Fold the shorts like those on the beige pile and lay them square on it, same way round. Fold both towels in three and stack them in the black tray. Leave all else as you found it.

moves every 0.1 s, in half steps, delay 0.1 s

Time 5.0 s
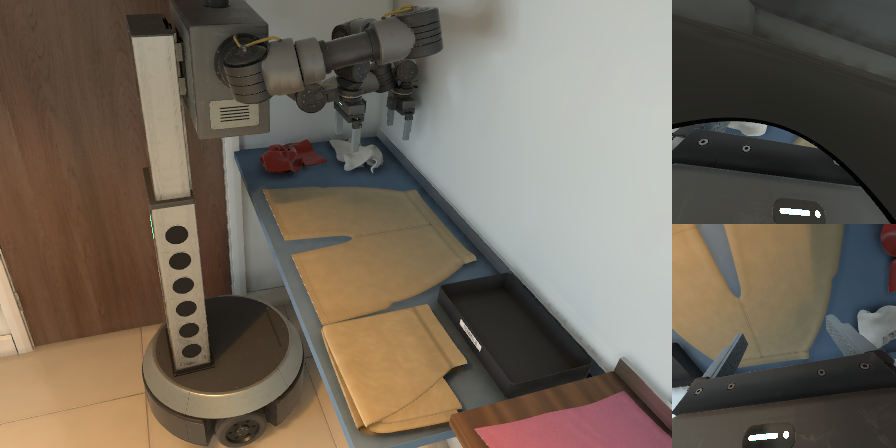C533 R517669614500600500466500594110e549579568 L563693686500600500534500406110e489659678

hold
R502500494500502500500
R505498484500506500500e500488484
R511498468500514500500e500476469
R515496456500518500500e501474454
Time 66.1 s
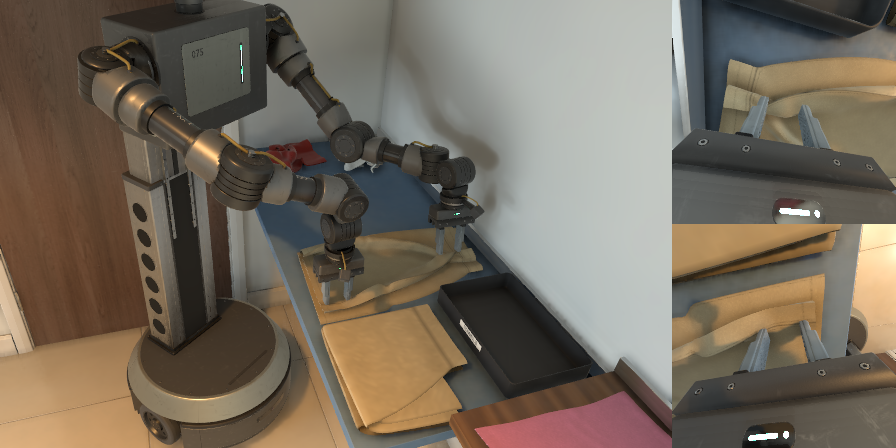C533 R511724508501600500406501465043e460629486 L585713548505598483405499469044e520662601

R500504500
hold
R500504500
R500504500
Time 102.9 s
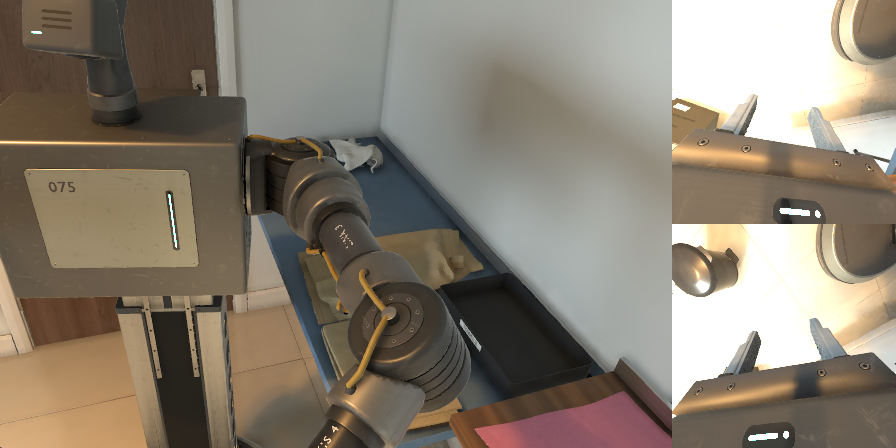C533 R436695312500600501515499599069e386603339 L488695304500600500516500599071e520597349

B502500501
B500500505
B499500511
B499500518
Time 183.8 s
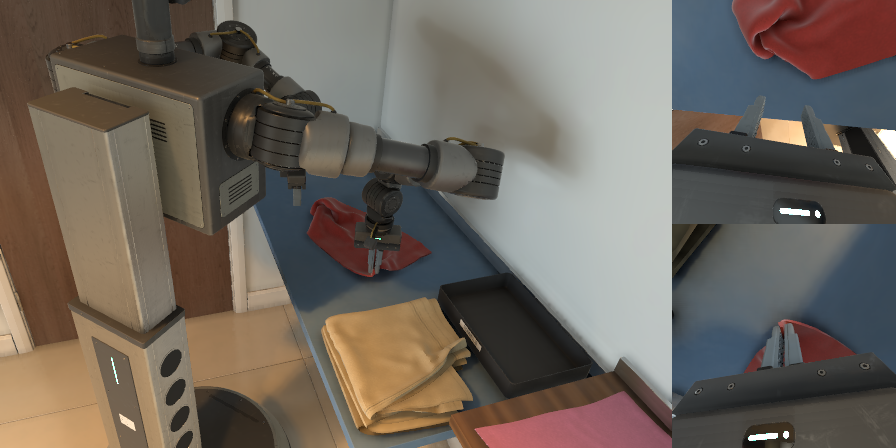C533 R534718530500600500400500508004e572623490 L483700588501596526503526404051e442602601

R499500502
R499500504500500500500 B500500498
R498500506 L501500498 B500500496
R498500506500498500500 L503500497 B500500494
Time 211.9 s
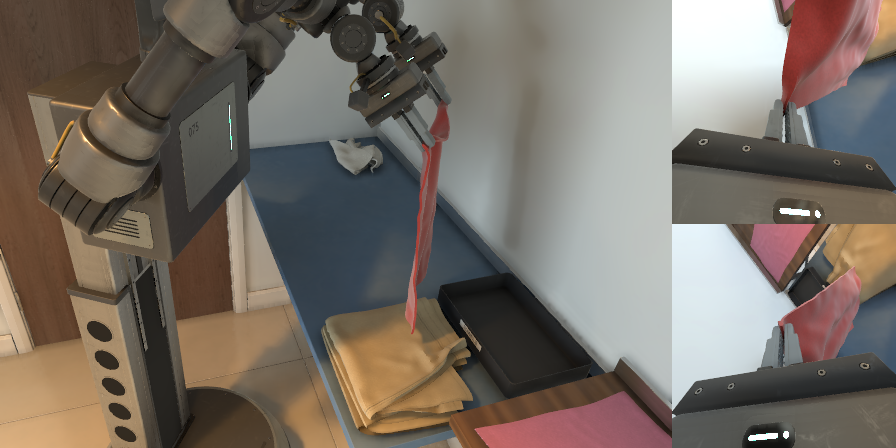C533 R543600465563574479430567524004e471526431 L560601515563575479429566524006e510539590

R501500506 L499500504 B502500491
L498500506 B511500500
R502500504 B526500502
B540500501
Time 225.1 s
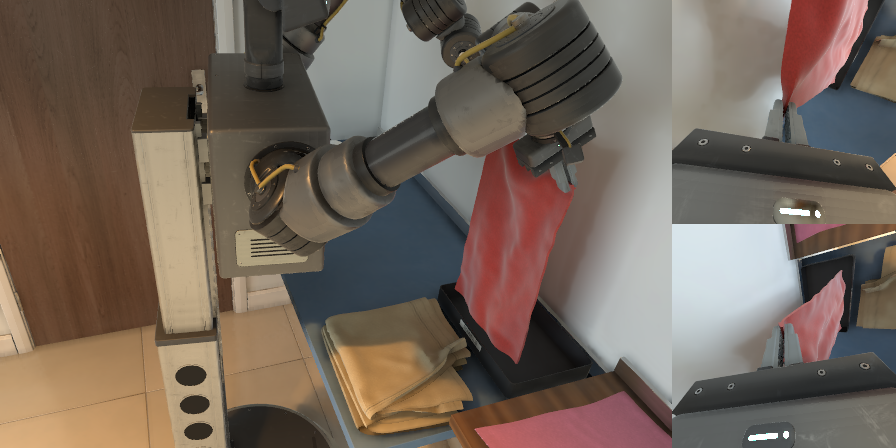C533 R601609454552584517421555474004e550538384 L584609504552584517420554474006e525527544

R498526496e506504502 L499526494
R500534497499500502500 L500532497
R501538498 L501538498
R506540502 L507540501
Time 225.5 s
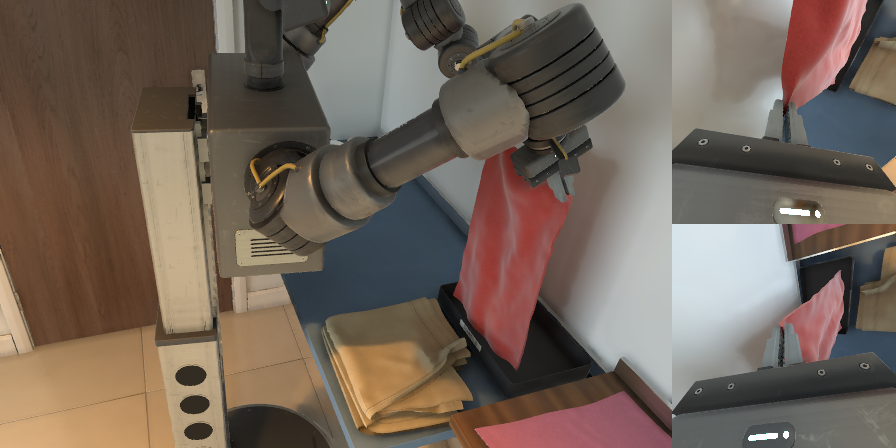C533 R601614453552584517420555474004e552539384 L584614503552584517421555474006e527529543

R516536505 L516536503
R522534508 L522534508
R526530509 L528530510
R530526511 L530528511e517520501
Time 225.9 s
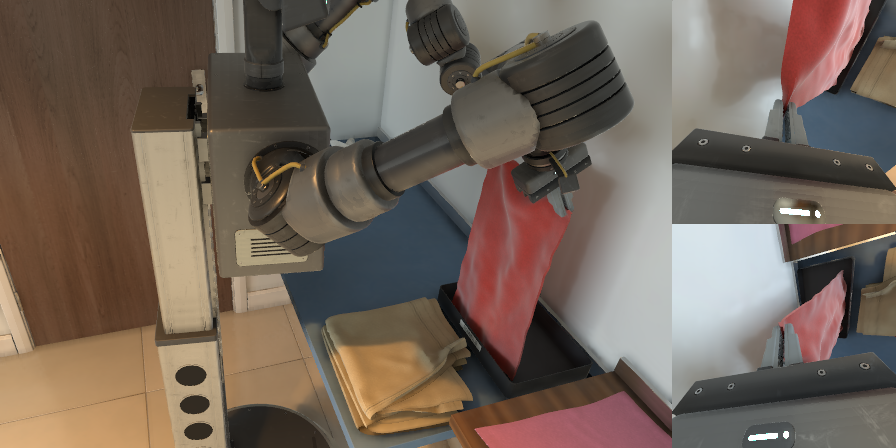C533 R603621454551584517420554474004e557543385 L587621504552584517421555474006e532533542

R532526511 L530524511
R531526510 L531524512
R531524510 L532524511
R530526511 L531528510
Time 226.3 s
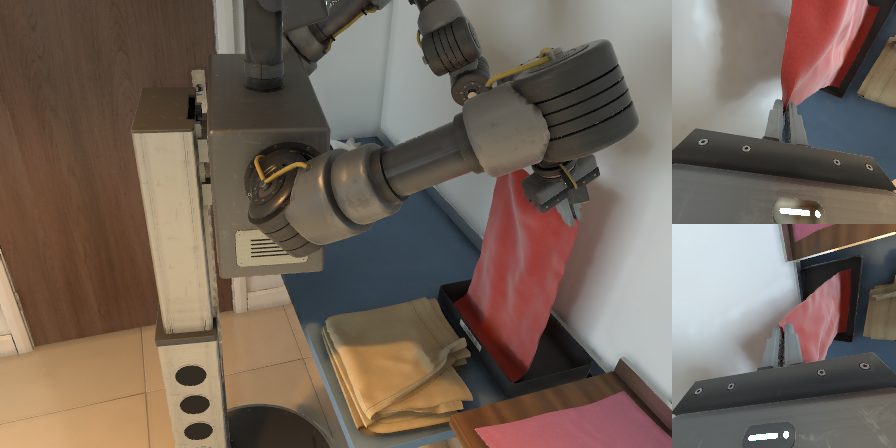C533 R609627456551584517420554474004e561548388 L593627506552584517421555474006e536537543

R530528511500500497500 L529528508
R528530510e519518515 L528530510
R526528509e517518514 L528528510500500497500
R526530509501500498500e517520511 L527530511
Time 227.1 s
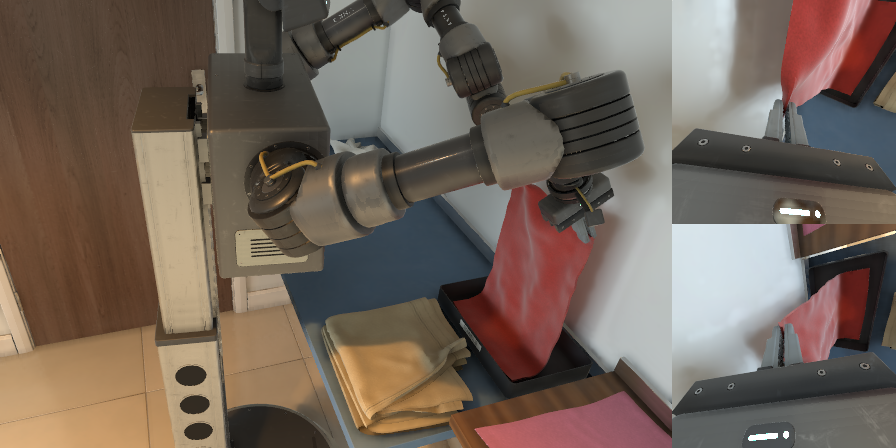C533 R621639459553583517421555474004e569556394 L604639510553583517421555474006e544548544

R525530510500500497500 L528530510
R526530509 L526530509
R528530510 L526530509500500497500
R528530510501498498500 L526530509
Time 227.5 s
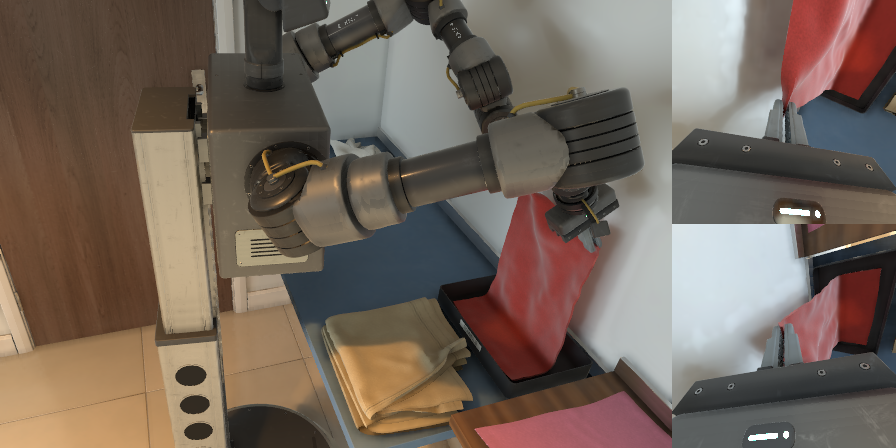C533 R626645461553583517421556474004e572562396 L610645512553583517421556474006e548553544

R526530509 L528530510e521540509
R526528509 L528530510e520540511
R526528509501500498500 L526530509e518536507
R524526509 L524526509500500497500e515530504
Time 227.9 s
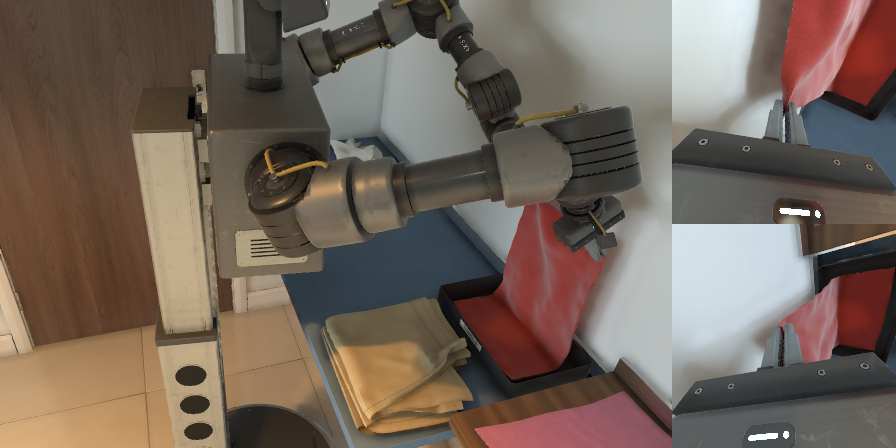C533 R632651463554583518422556474004e575567399 L616651513554582518422557474006e552560545

R519524508 L519520508e513530506
R513518506 L513516506e512528507
R510512503 L510512503e509522508
L506506502e506514505
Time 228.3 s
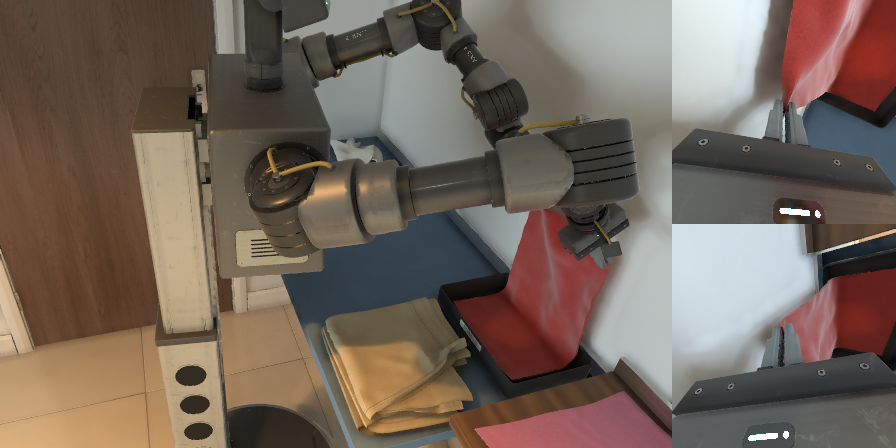C533 R636656465554582518422557474004e577571401 L620656515555582518422557474006e554566546

L502502501e503508503
hold
hold
hold
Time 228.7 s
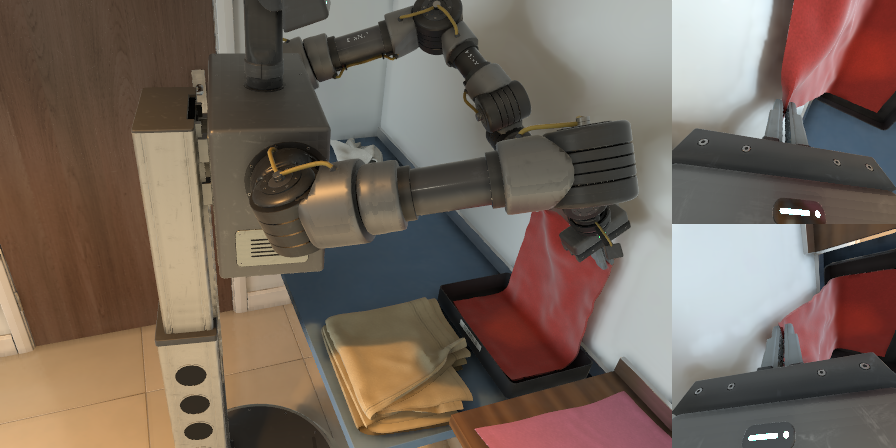C533 R637657465554582518422557474004e577572402 L621657515555582517422557474006e555568547

hold
hold
hold
hold
hold
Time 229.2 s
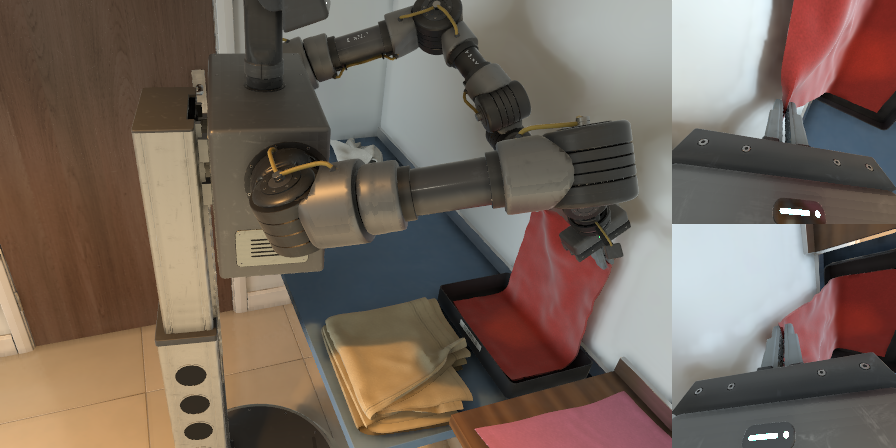C533 R637657465554582518422557474004e577572402 L621657515555582517422558474006e555568547

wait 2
R496504499 L496502499
R488508498499500502500 L488506498500500503500
R481512495497500503500 L481512495501498506500
R477514494496500505500 L477516494499498507500
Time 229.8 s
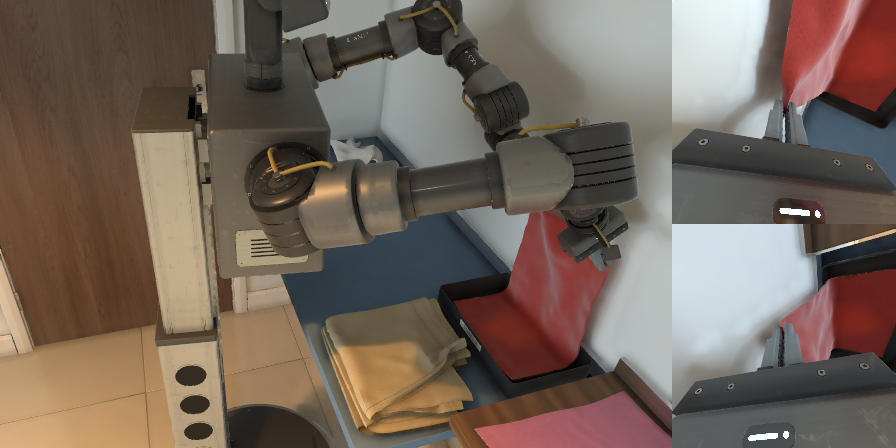C533 R636658464553583518421556474004e577572401 L619657515554582518422557474006e555568547

R474522491497500507500e500500500 L471522492497500507500
R469526490497500507500e501502498 L469526493497500507500
R468530492498498509500e501506496 L468530492498500509500
R469532490498500509500 L469532490498500509500
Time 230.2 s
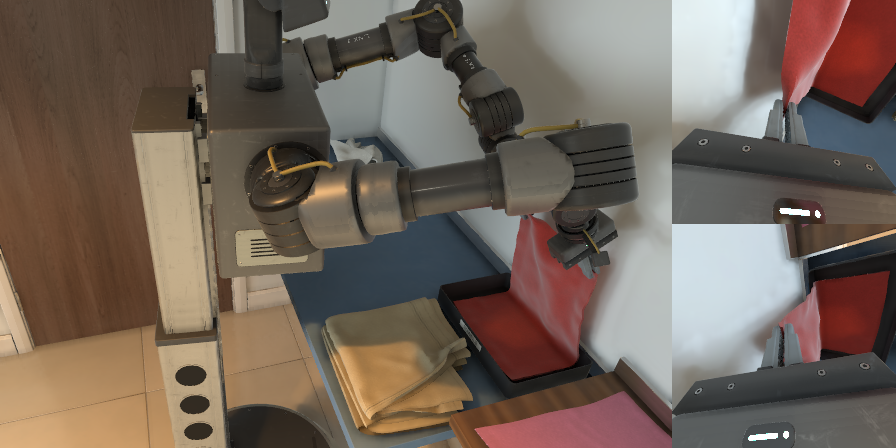C533 R630662463550585516419552473004e578572401 L614662513550585517419552473006e556570548

R470534489498500509500 L470532489498500509500
R472532487497500507500 L472532490497500507500
R472532490497500507500 L472532490497500507500
R472532493497500507500 L471534492497500507500
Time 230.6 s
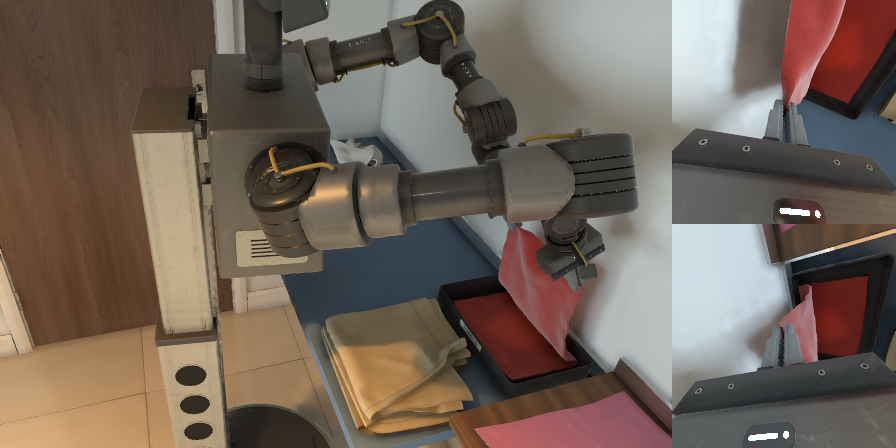C533 R624669461545588514416547472004e578575400 L608669511545588515416547472006e557573547

R472532493497500507500 L472532490498500509500
R472532490498498509500 L472532490498500509500
R470532489498500509500 L472532490497500507500
R469534490498500509500 L469532490498500506500e504514495
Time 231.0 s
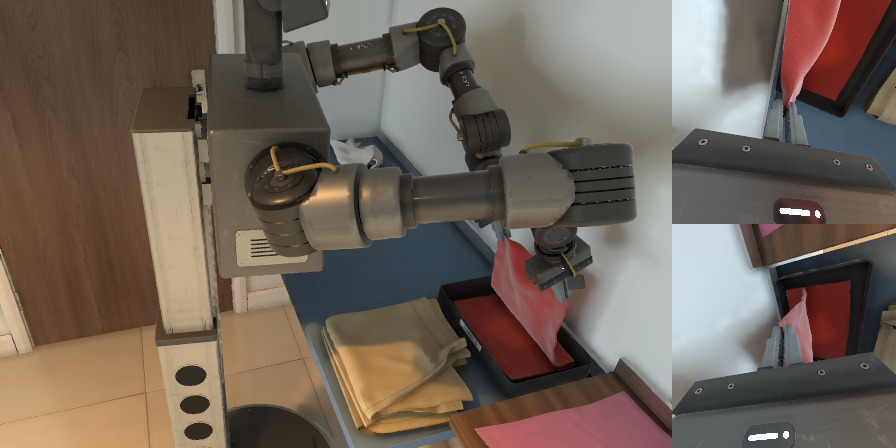C533 R619675459541590513414543471004e579578400 L602675509540591514414542471006e558577547

R469532490497500507500 L471530492498500506500
R471530492497500507500e506534489 L469532490498500509500
R470530489497500507500e504532485 L469532490498500509500
R470532489498500509500 L470532489497500507500
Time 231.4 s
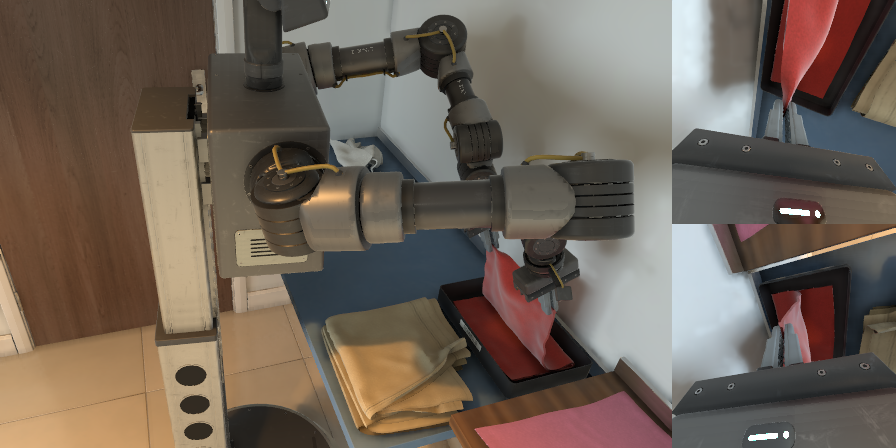C533 R613682457536593511412538471004e580582399 L596681508535593512412537471006e559580546

R470532489499500507500 L470532489497500507500
R469532490498500506500 L469530490497500507500
R468530492497500507500 L468530492498500506500
R471530492497500507500 L469530490498500506500
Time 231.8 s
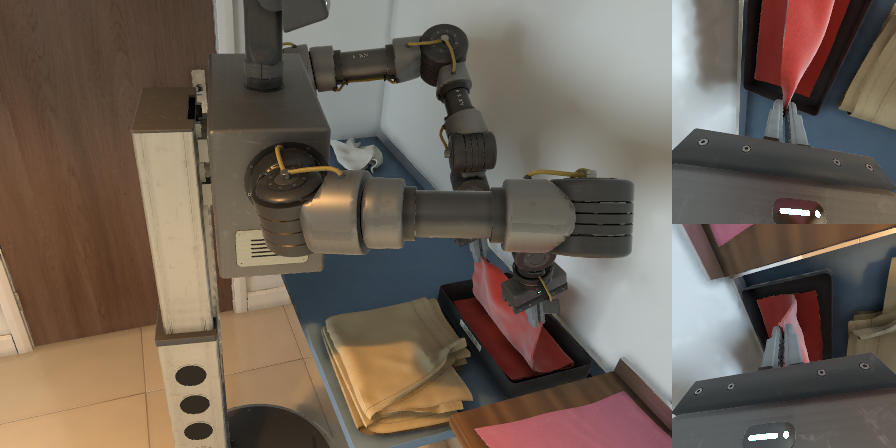C533 R607688455532594510410533470004e580587397 L590688505531595510410533470006e560585546

R474526491498500509500 L474528491499500507500
R478524492 L478522492498500506500
R482518493499500504500 L484516495499500504500
R487512497 L488512496
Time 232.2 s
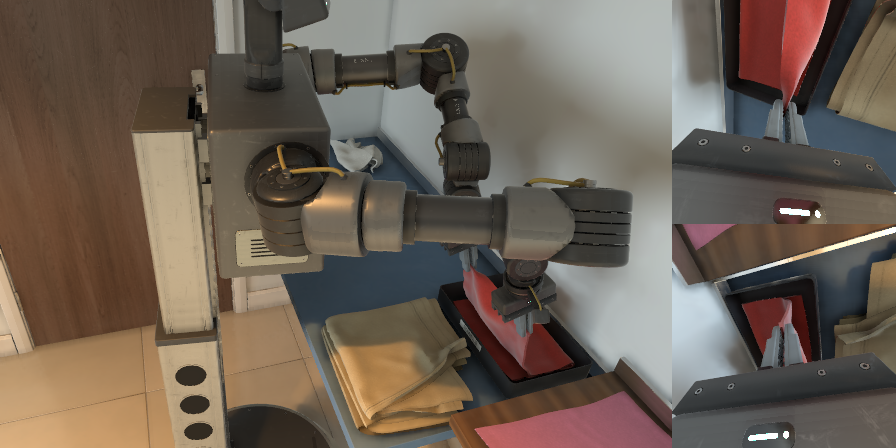C533 R602694453527596509409529470004e581591397 L585693504527596509409528470006e561590545

R491506498
R496502499499500502500 L497502500499500502500
L499500502
hold
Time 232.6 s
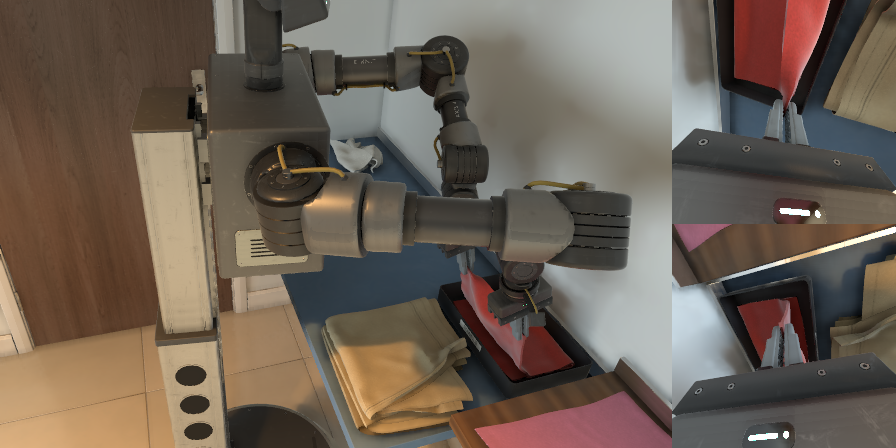C533 R601694453527596508409528470004e581592397 L584694503526596509409528469006e561590545

hold
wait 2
R502502501 L502502501
R506504502 L506506502
R507508503500500503500 L507508503
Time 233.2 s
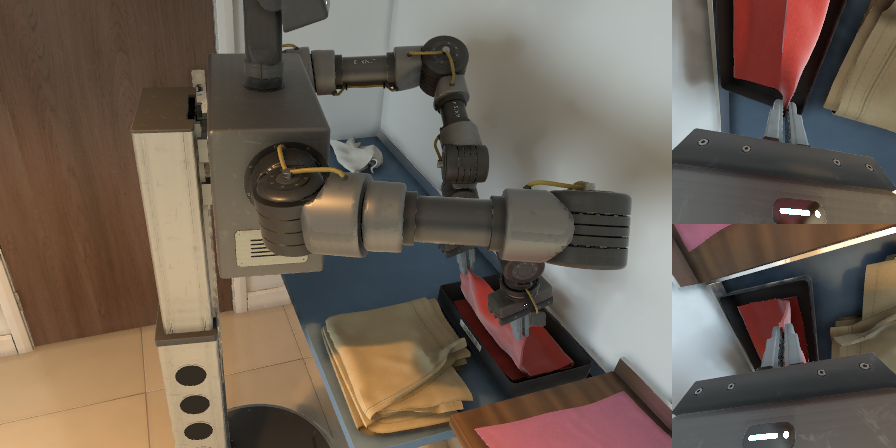C533 R601695453527596508409528470004e581592397 L584694504526596509409527470006e561591545

R509508505 L507508503
R507508503 L507508503499502502500
R507506503 L509508502
R507506503499500502500 L509508502
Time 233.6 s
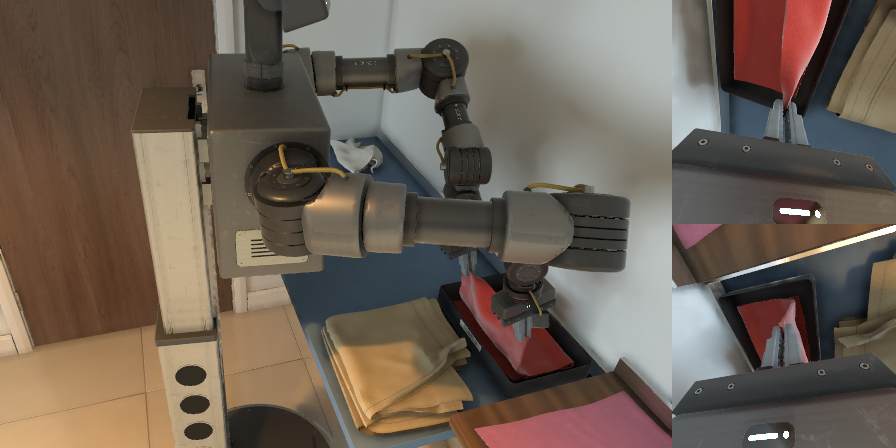C533 R603696454526596508408527470004e581593398 L586696504525596508408527470006e561592546

R507508503 L507508503
R509508502 L507508503
R509508502e501498506 L507508503499500502500
R507508503500498503500 L509508502e501500493
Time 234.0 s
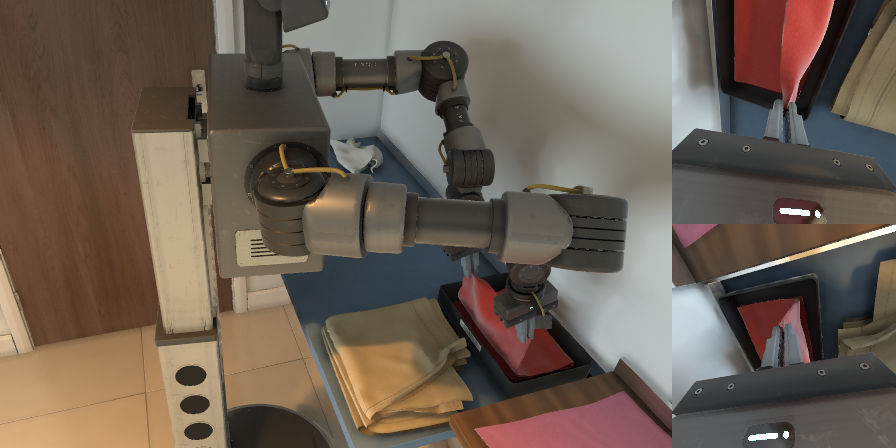C533 R605698454525596508408526470004e582595399 L588698505525596508408527470006e561593547

R507508503 L507508503e501500493
R507508503 L509506502e501506496
R506508502 L507508503
R507506503 L509508502
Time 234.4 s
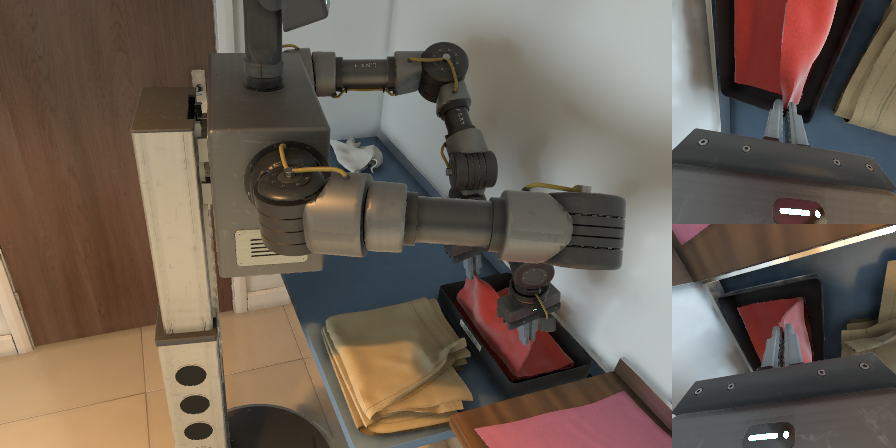C533 R606700455524597508408525469004e582595400 L590700505525597508408526470006e561594546

R509506505 L507508503500500503500
R509508505 L507508503
R509508502499500502500 L509508502
R509508502 L509508502
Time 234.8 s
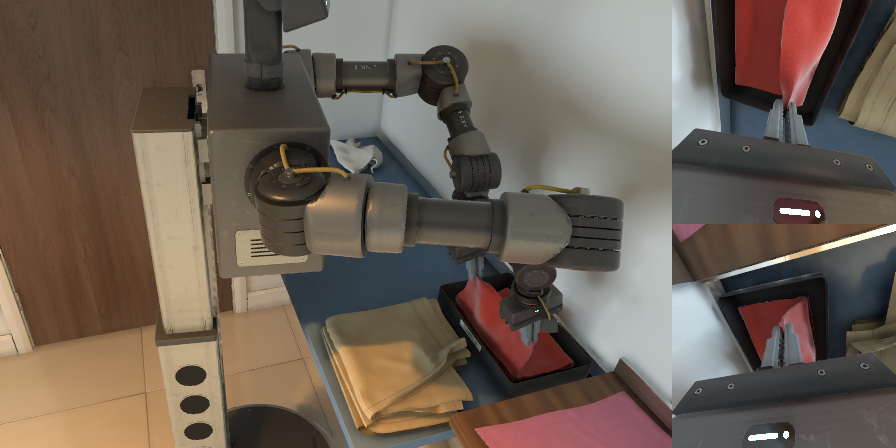C533 R608701456524597508408525469004e582596401 L591701506523597508408525470006e561596546

R507508503 L509508502
R507508503 L507508503
R507508503 L507508503e501518508
R509508502 L507508503
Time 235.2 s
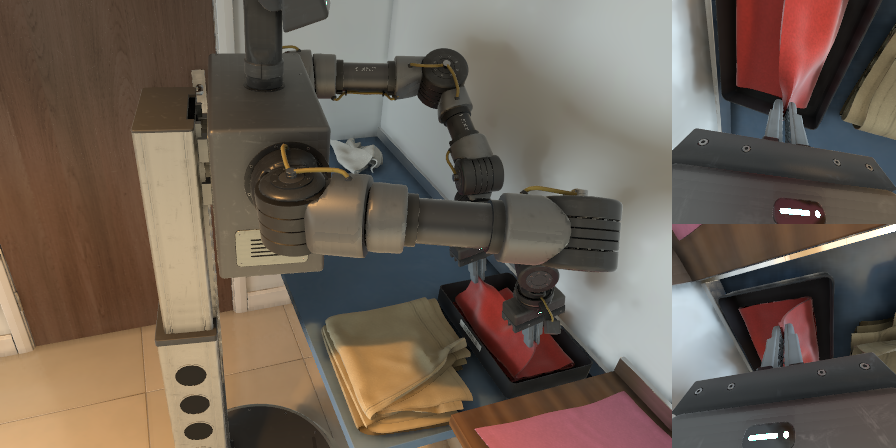C533 R610703456523597508408525469004e582598403 L593703506523597508408525470006e561597546

R509508502e500512500 L509508502499500502500
R507508503500500503500e502518501 L507508503
R507508503e500518500 L509508505e501512506
R509508502e500516500 L509506505e502514504
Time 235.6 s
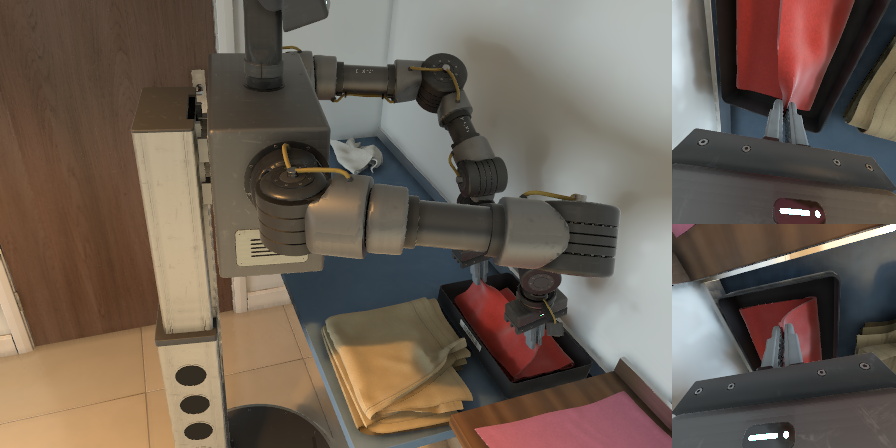C533 R612704457523597508408524469004e583600403 L595705507523597507408524470006e561600547

R507508503e500516500 L507508503
R509506502 L509506502
R506508502499500502500 L509508502
R507508503 L509508502
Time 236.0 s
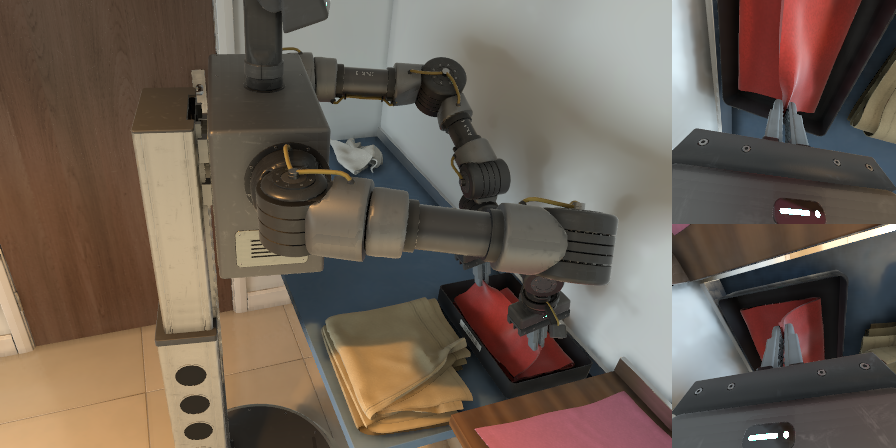C533 R613706457522597508408524469004e583603403 L596706508523597507408524470006e561603548

R509510502 L507508503499500502500
R509508502 L507508503
R509508502 L507508503
R507508503 L509508502
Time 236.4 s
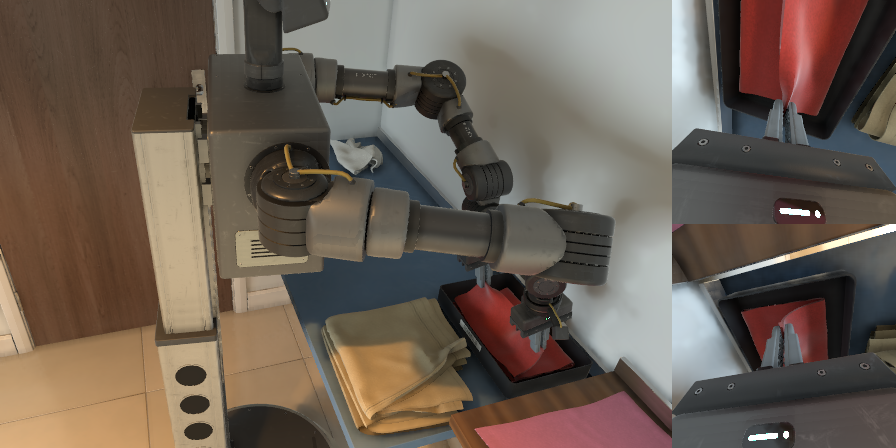C533 R615708458522597508408523469004e583604405 L598708508522597507407523470006e561604548

R507508503499500502500 L509508502
R507506503 L507508503
R507508503 L507508503
R509508502 L509508505
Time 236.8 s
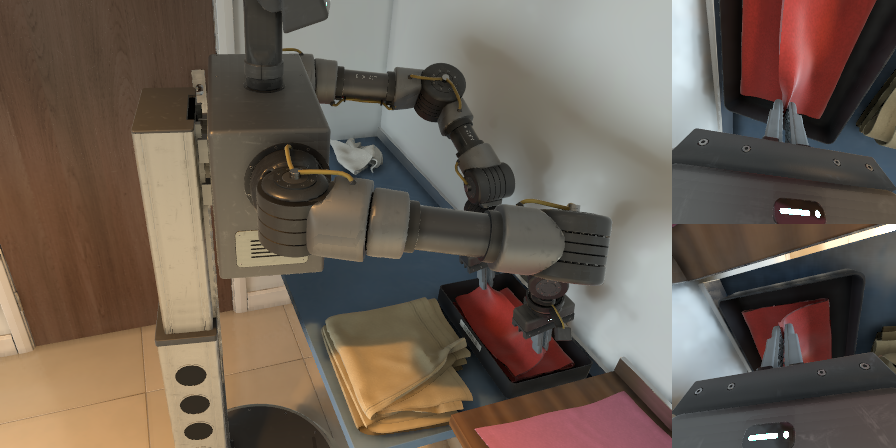C533 R617709458521597507408523469004e583606407 L600710509522597507407523470006e561606548

R509508502 L509508502500500503500
R507508503 L509508502e498514499
R507508503 L509508502e497516503
R509508502 L509508505e498516506
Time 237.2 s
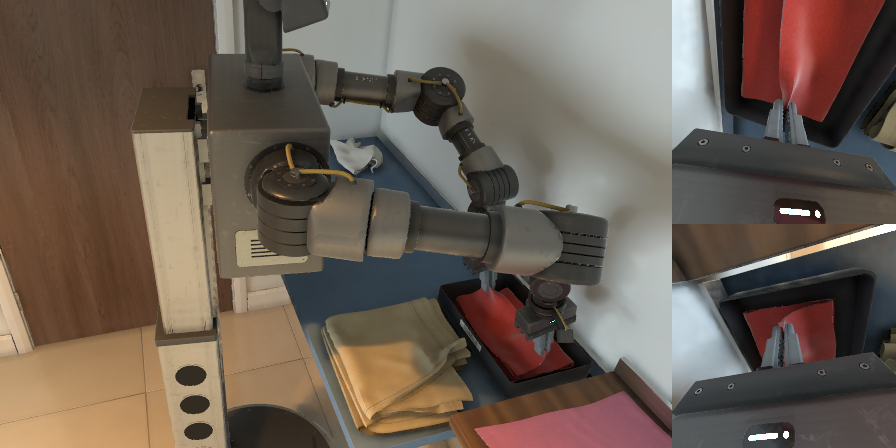C533 R618711459521597507408523469004e583607408 L602711509521598507407522470006e561608547

R509508502 L507508503
R507508503 L507506503
R507506503500500503500 L509506502
R509508502 L509508502
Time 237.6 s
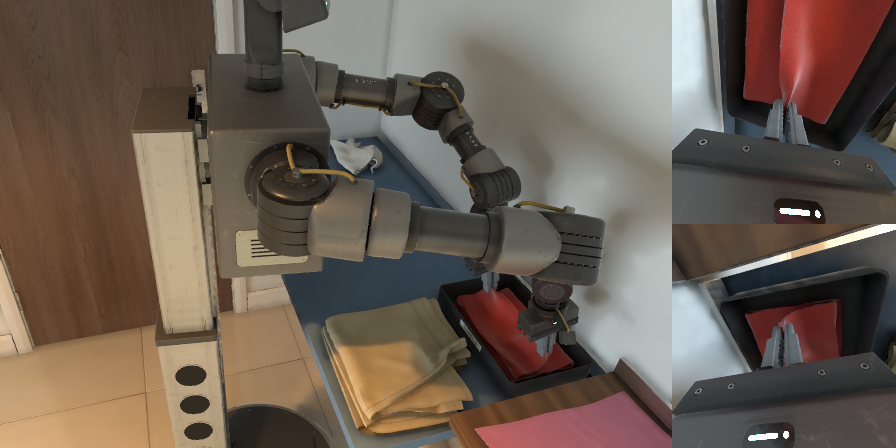C533 R620713460521597507408522469004e583609409 L603713510521598507407522470006e561610547

R509508502 L509508502
R507508503 L507508503
R507506503 L507508503
R510506503 L507508503
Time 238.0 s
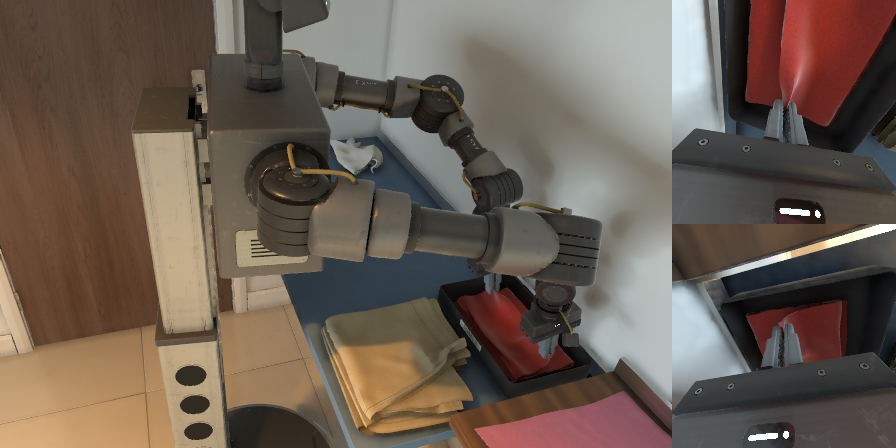C533 R622714460520598507407522469004e583610411 L605714511521598507407522470006e561612546

R510508503 L509508502
R507508503 L509506502
R507508503 L509508502499500502500
R507508503 L510508503
